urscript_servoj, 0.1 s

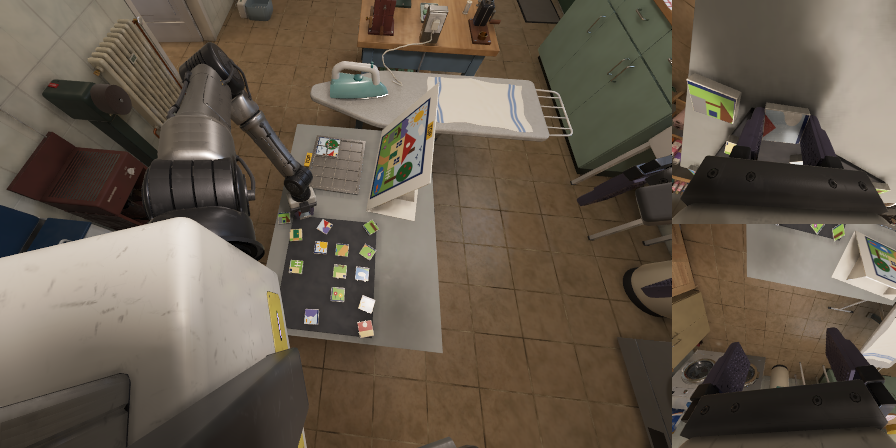R joints 118 8 -94 80 -63 95 -108, 499 43 588, 0 0 -100, 0 100 0, 94. L joints -17 81 -51 113 55 -34 -46, 147 434 22, -7 -18 -98, 99 9 -9, 45. Torso joints 550. Base. Head 75 69. Camera 174 54 814, 9 35 -93, 97 -26 0
servoj([2.0516, 0.1424, -1.6384, 1.3983, -1.1025, 1.6535, -1.8818]) # right
rq_move(0) # right
servoj([-0.2925, 1.4084, -0.8851, 1.9658, 0.9552, -0.5869, -0.7985]) # left
rq_move(133) # left
set_torso([0.550])
set_base([0.000, 0.000, 0.0000])
set_head([1.3089, 1.1987])

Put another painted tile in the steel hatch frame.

servoj([2.0515, 0.1419, -1.6383, 1.3974, -1.1026, 1.6534, -1.8821]) # right
servoj([-0.2907, 1.4201, -0.8819, 1.9721, 0.9673, -0.5852, -0.7942]) # left
rq_move(158) # left
set_head([1.3089, 1.1974])
